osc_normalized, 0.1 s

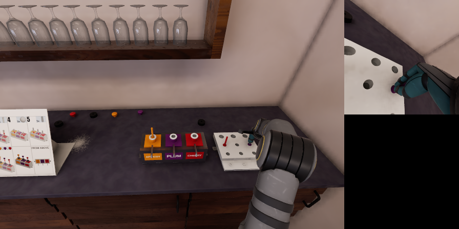R 551 -262 55, 0 0 -100, 87 -50 0, 0, tips 13 32 104, 17 41 105, 4 46 105. Base. Camera 26 155 662, 78 -3 -63, -4 -100 0

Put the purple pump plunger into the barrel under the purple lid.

[0.000, 0.000, 0.000, 0.000, 0.000, 0.000, 1.00, 0.000, 0.000, 0.000, 0.000, 0.000, 0.000, 0.000, 0.000, 0.000, 0.000, 0.000, 0.000]
